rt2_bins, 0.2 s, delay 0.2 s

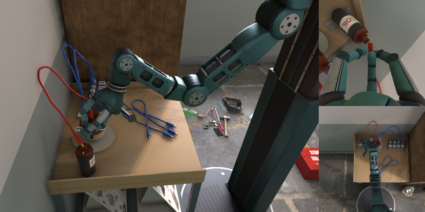R 689 40 163, 74 41 -53, 44 30 85, 11, tips 0 -21 152, 6 3 151, 12 -7 130. Base. Camera 659 632 705, -26 -74 -62, -96 29 5

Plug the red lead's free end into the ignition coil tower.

0 128 128 128 128 128 128 217 128 128 128 133 131 129 128 128 128 128 128 128
